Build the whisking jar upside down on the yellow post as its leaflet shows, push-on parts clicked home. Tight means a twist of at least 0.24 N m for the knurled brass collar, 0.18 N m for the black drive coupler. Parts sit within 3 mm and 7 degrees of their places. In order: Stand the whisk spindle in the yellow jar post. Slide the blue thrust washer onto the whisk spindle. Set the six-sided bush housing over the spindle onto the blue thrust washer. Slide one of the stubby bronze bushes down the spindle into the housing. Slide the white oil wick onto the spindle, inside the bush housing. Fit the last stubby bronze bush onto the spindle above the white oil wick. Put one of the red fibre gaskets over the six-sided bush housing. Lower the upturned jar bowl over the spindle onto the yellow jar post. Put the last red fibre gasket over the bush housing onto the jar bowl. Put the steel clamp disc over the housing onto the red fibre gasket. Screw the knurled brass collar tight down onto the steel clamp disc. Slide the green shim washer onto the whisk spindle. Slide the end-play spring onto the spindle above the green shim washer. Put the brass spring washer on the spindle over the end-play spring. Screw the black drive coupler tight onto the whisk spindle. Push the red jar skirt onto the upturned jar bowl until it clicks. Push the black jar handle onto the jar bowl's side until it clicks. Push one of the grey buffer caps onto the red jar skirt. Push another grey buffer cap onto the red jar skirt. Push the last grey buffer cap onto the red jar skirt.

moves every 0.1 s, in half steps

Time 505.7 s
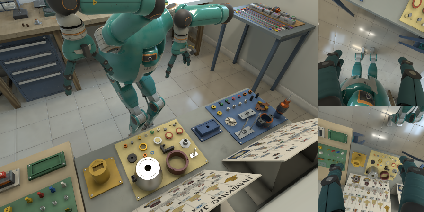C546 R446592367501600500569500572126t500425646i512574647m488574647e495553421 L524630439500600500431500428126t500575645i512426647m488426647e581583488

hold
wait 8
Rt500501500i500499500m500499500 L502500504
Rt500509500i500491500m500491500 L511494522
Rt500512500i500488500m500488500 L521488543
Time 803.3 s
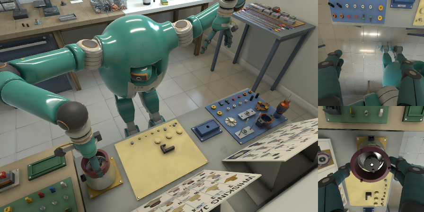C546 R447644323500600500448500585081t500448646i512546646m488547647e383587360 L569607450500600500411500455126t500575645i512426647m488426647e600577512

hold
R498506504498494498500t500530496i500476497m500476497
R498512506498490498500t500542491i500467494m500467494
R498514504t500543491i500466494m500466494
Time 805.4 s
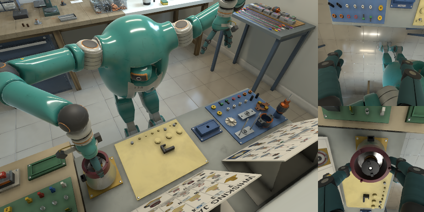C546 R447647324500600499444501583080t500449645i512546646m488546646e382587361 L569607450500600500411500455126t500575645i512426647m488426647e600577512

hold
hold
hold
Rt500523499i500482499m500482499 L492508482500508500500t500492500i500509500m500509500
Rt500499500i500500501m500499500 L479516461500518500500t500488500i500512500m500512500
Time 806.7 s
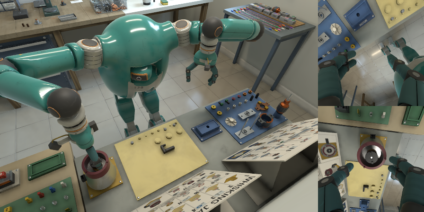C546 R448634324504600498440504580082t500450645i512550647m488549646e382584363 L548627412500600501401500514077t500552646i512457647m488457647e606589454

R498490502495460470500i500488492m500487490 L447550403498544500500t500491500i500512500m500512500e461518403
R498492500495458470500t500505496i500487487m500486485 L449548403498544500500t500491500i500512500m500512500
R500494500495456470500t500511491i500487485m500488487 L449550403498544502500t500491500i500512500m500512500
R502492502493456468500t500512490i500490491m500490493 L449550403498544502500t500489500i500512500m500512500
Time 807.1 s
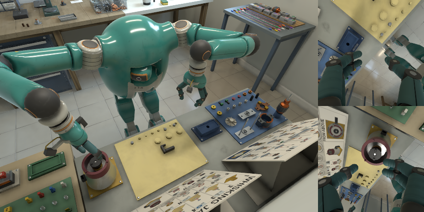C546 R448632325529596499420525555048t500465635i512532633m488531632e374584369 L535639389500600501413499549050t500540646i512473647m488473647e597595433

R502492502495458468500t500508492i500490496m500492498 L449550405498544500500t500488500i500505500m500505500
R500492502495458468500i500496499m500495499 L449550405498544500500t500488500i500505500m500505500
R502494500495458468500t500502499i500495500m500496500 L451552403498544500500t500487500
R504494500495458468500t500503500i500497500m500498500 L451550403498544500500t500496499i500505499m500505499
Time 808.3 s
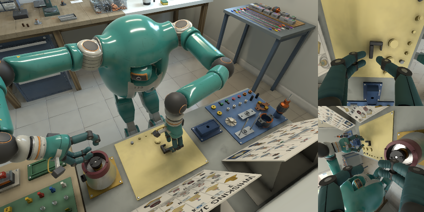C546 R451626326569560540445580474029t500476630i512522631m488523630e373588368 L515662353500600500455500589023t500521645i512480647m488480647e566608407

R504496500495474480500
hold
hold
hold
hold
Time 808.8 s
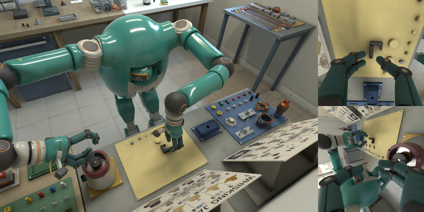C546 R451626326570557544452582469030t500476630i512523631m488523630e376590365 L515661353500600500455500589023t500521645i512480647m488480647e566608407

L500514502
L502528502
L502532502
L500530502
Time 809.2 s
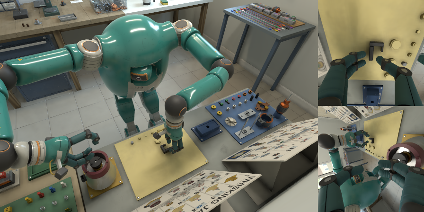C546 R451626326569557544452582469030t500476630i512523631m488523630e376590365 L515666353500600500455500589023t500521645i512480647m488480647e567611407

L500528500500502500500
L500526500
L500516500
hold
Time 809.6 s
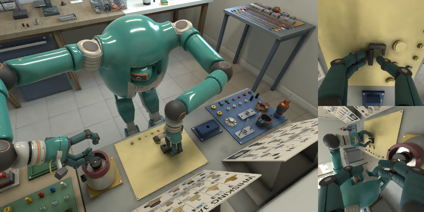C546 R451626326569557544452582469030t500476630i512523631m488523630e376590365 L515671353500600500455500590023t500521645i512480647m488480647e567613407

hold
Lt500496500i500504500m500504500
Lt500495500i500505500m500505500
Lt500495500i500505500m500505500
Lt500495500i500505500m500505500
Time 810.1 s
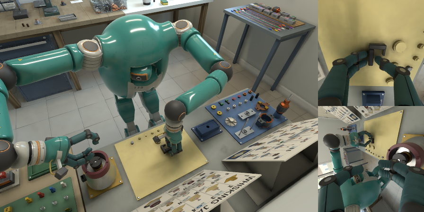C546 R451626326569557544452582469030t500476630i512523631m488523630e376590365 L515671353500600500455500589015t500516645i512484647m488484647e567613407

Lt500495500i500505500m500505500
Lt500495500i500505500m500505500
Lt500500499i500503500m500503500
Lt500495498i500504498m500504498
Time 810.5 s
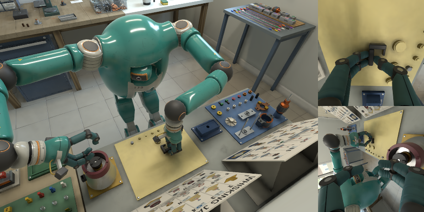C546 R451626326569557544452582469030t500476630i512523631m488523630e376590365 L515671353500600500455500589009t500514646i512487647m488487647e567613407

Lt500489495i500508496m500508496
Lt500484493i500511495m500511495
hold
hold
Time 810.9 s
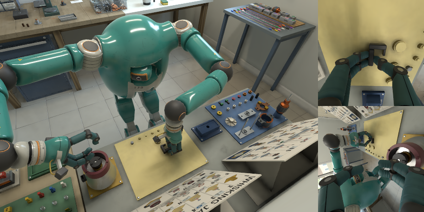C546 R451626326569557544452582469030t500476630i512523631m488523630e376590365 L515671353500600500455500589007t500512645i512488646m488488646e567613407

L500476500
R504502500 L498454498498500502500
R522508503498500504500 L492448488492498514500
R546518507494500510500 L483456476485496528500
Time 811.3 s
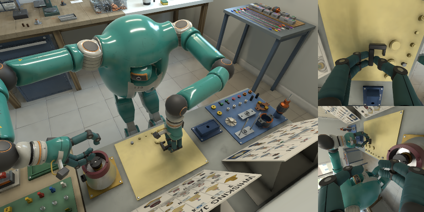C546 R453627326569558544451582469030t500476630i512523631m488523630e376590365 L514663352496600498455500589007t500512645i512488646m488488646e568610408

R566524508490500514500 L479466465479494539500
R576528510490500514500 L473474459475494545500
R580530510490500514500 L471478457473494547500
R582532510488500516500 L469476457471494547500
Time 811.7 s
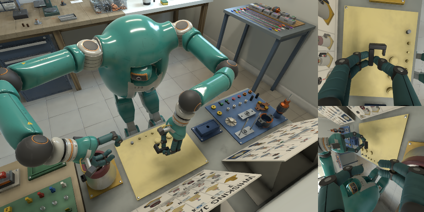C546 R466632327563566540444575465030t500476630i512523631m488523630e383592360 L508657344470594483452500587007t500512645i512488646m488488646e574615412

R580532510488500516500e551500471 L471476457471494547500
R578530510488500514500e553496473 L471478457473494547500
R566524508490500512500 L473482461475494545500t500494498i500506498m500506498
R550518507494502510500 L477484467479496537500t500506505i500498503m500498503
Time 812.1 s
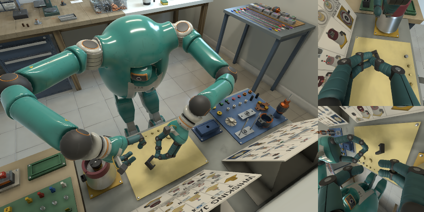C546 R485640329554577535435564458030t500476630i512523631m488523630e394592353 L501652334439570463447500585000t500503641i512495644m488495644e577627417

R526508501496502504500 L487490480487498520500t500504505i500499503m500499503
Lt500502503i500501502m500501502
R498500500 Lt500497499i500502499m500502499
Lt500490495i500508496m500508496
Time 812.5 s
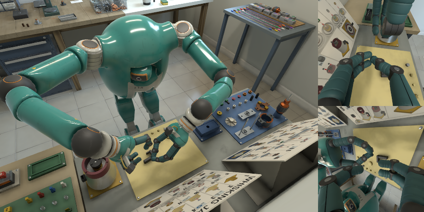C546 R488641329553579533434562458030t500476630i512523631m488523630e396592352 L499650331434562458447500585000t500506646i512494647m488494647e577630418

Lt500485492i500512494m500512494
R496494498 L500500500t500488494i500510496m500510496
R484476488 Lt500497497i500501498m500501498
R472460483504506502500 Lt500511501i500489501m500489501
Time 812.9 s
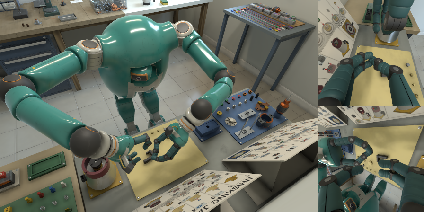C546 R487639329553578533434562458030t500476630i512523631m488523630e396591353 L499650331434562458446500584000t500503644i512497645m488497645e577630418

R466460483514522510500 Lt500517501i500484501m500484501
R466468487526540517500 Lt500516502i500485502m500485502
R468480491537556525500
R468486493543566529500 L498502502504500496500
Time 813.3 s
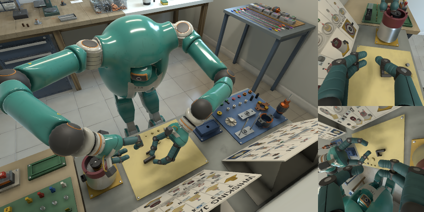C546 R479632326553578533420559489030t500476630i512523631m488523630e392588355 L499650331434562458446500584021t500519645i512482646m488482646e577630418

R468490495547572531500 L490506506514500482500
R468490497547572531500 L484508510521500467500t500501500
R468490497547570531500e486482512 L482510510525498461500
R468490495547570533500e490482510 L482512510527498459500
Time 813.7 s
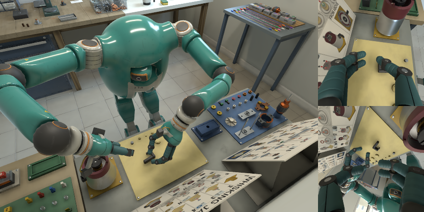C546 R472629325553578533420533550030t500476630i512523631m488523630e389585358 L496652333448579467446499584023t500521645i512480647m488480647e572621411

R470492495547570531500e486486512 L482512512527500459500
R470494497547572531500 L480510513525500459500
R470496497547572531500 L480512513525498459500
R472496497545570531500 L482512510525498461500
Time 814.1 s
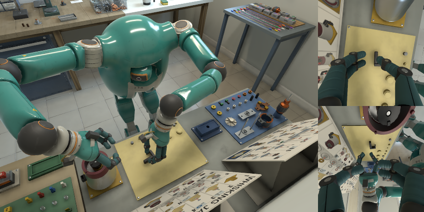C546 R467628324553578533449498586030t500476630i512523631m488523630e386583360 L494655336471594482445500584024t500521645i512480647m488480647e556610403

R474496497547570531500 L482514508527500461500
R472496497547572533500 L484516508523500465500
R472496497547572533500 L488520508515500476500
R472498499545570531500 L496522504
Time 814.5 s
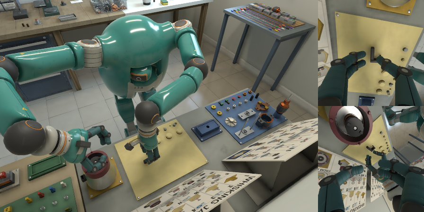C546 R460627324552579533509457590030t500476630i512523631m488523630e383582362 L491659339499600499445500583024t500521645i512480647m488480647e537605399

R474498499545570529500 L498514502
R478498499541562527500 L500506500500500500500
R488498498524536515500
R496500498
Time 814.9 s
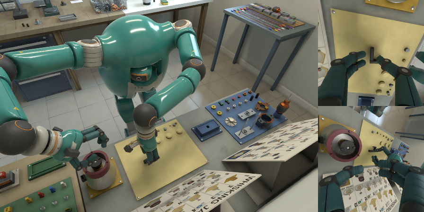C546 R455627324553578533550440563030t500476630i512523631m488523630e381581364 L491661339500600500445500583024t500521645i512480647m488480647e536605399

hold
hold
hold
L498514502500498500500t500499500
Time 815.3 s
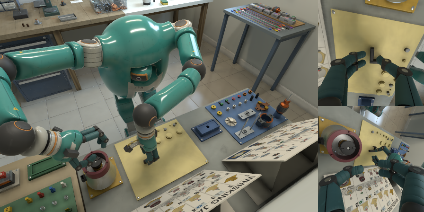C546 R455627323553578533550440562030t500476630i512523631m488523630e381581364 L490661339500600500445500583024t500521645i512480647m488480647e536605399

L498530504500496500500
L498536504
L500532502500498500500
L500530502
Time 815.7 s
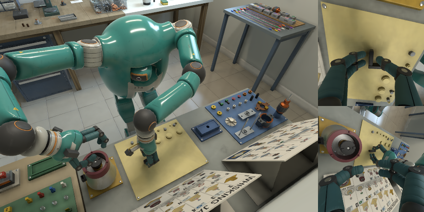C546 R455627323553578533550440562030t500476630i512523631m488523630e381581364 L490668340500600500443500582023t500520645i512480647m488480647e536609399

L500526500
L500516500
hold
hold
Lt500496500i500504500m500504500
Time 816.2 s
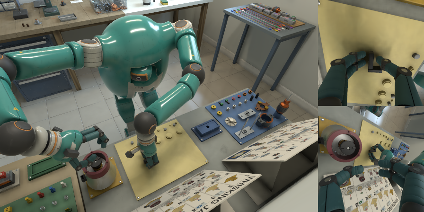C546 R455627324553578533550440562030t500476630i512523631m488523630e381581364 L490671340500600500443500582023t500520645i512480647m488480647e536611399

Li500505500m500505500
Lt500496500i500505500m500505500
Lt500496500i500505500m500505500
Lt500496500i500505500m500505500
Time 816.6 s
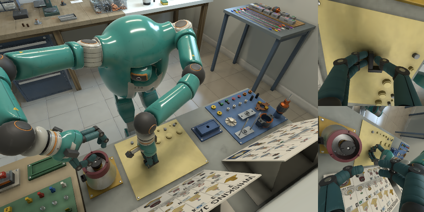C546 R455627323553578533550440562030t500476630i512523631m488523630e381581364 L490671340500600500443500582013t500516645i512485647m488485647e536611399

Lt500496500i500505500m500505500
Lt500501500i500506500m500506500
Lt500496498i500503498m500503498
Lt500489495i500507496m500507496
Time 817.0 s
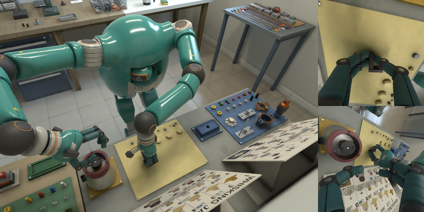C546 R455627324553578533550440562030t500476630i512523631m488523630e381581364 L490671340500600500443500582009t500515646i512489647m488489647e536611399

Lt500482492i500510495m500510495
Lt500483492i500511495m500512495
Lt500484493i500512495
hold
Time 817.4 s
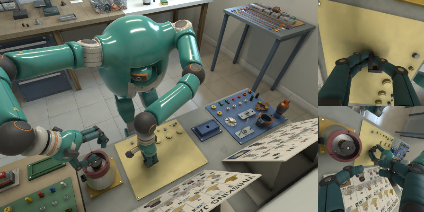C546 R455627324553578533550440562030t500476630i512523631m488523630e381581364 L490671340500600500443500582007t500512645i512489646m488489646e536611399

hold
L500478500
L500458500500496500500
L502452498500480502500
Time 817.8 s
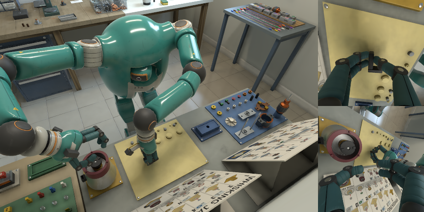C546 R455627323553578533550440562030t500476630i512523631m488523630e381581364 L490666340500600500442500582007t500512645i512489646m488489646e536609399

L504462498502462504500
L506474498502442508500
L506484498502426510500
L506488498502420512500
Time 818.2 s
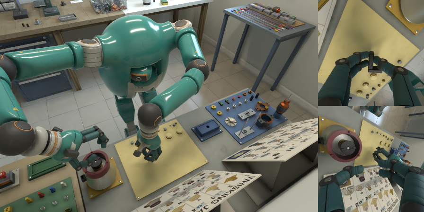C546 R455627323553578533550440562030t500476630i512523631m488523630e381581364 L491660339493600500411494546007t500512645i512489646m488489646e539606399

L506488500502418512500
L506488500502418512500
L506486498502418512500
L506486498502418512500
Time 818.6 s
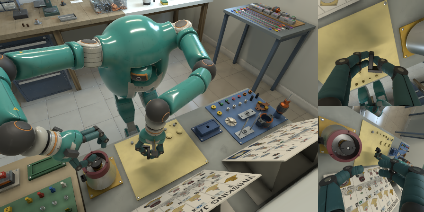C546 R455627323553578533550440562030t500476630i512523631m488523630e381581364 L492657339486599496401486495007t500512645i512489646m488489646e546607400

L506488500502420514500e530514505
L506490500506424518500e530516507
L506492498511428524500
L506492498515436530500
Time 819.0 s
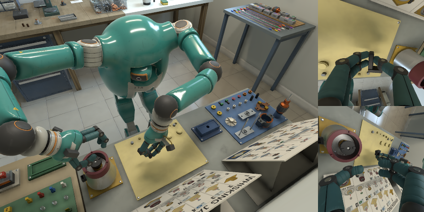C546 R455627324553578533550440562030t500476630i512523631m488523630e381581364 L493655338477597490422476442007t500512645i512489646m488489646e553609402

R504502502 L506492498517442534500
R520508505502504502500 L506494498517444538500
R540516507504508504500e520490489 L506494500517444538500
R558526510506510506500e528494483 L508494500517444538500
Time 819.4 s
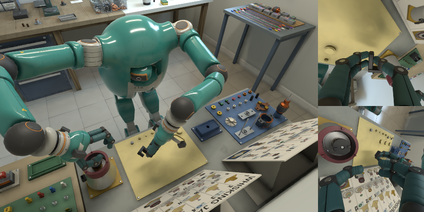C546 R459629324553578533553440560030t500476630i512523631m488523630e383581363 L494653338457589488461469413007t500512645i512489646m488489646e562616405

R568530514508512506500e533498479 L506494500517444538500
R572534514508514506500 L506496500517444538500
R574530514508514506500 L506494502517444538500
R572530516508512506500 L506494502517446538500
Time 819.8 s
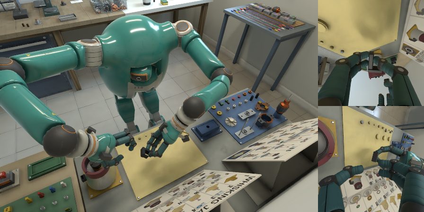C546 R475635327552579533560439551030t500476630i512523631m488523630e391581358 L495652338441577477508477403007t500512645i512489646m488489646e571624412

R570530514508512506500 L504494502517446540500
R558526510506512504500 L502494502517444540500
R544520509506508504500 L504496500517448536500
R522510505504504502500 L502496500511468522500
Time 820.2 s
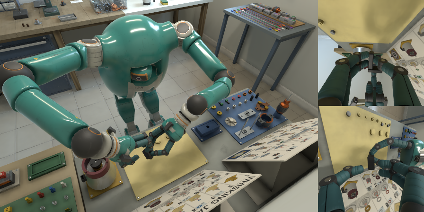C546 R488641330551579534567439542030t500476630i512523631m488523630e399582354 L496650337433562459552499414007t500512645i512489646m488489646e578633419

R508504500500502500500 L500498500504488508500
hold
R498500500
hold
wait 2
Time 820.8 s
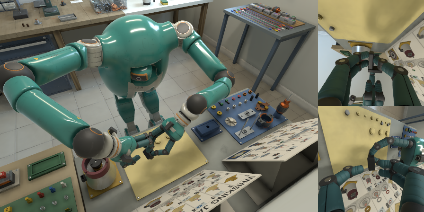C546 R489641329552579533567439542030t500476630i512523631m488523630e400582353 L495650337433562458553500416007t500512645i512489646m488489646e578633420

R508510502500498496500
R516520502500496492500
R520524505
R516522508
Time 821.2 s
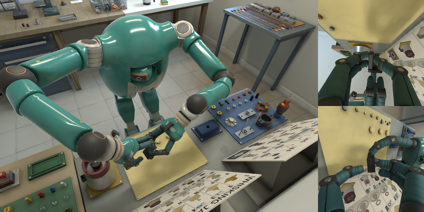C546 R491645330554577534564436543030t500476630i512523631m488523630e401584352 L495650337433562458553500415007t500512645i512489646m488489646e578633420

R510514506
hold
hold
Rt500505500i500496500m500496500
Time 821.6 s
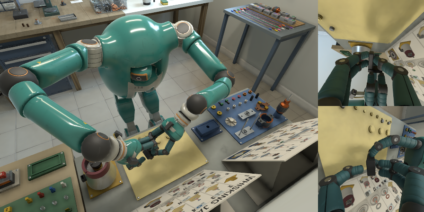C546 R493646331554577534564436543030t500476630i512523631m488523630e402585352 L495650337433562458553500415007t500512645i512489646m488489646e578633420

Rt500506500i500495500m500495500
R500500502i500495500
Rt500503500i500495500m500495500
R500500500t500502500i500495500m500495500
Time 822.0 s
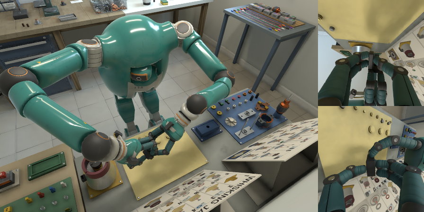C546 R493646331554577534564436543018t500482630i512517631m488517630e402585352 L495650337433562458553500415007t500512645i512489646m488489646e578633420

Rt500502500i500495500m500495500
Rt500503500i500498500m500495500
Rt500501498i500498499m500498499
Rt500507495i500493496m500494497
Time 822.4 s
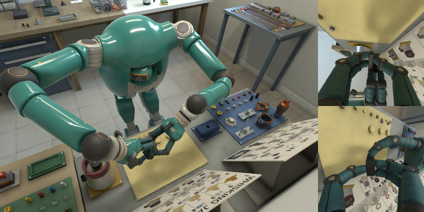C546 R493646331554577534564436543015t500482630i512515631m488514631e402585352 L495650337433562458553500415007t500512645i512489646m488489646e578633420

Rt500513491i500489493m500490493
Rt500514491i500488493m500489493
Rt500514492i500487494m500488494
hold
hold
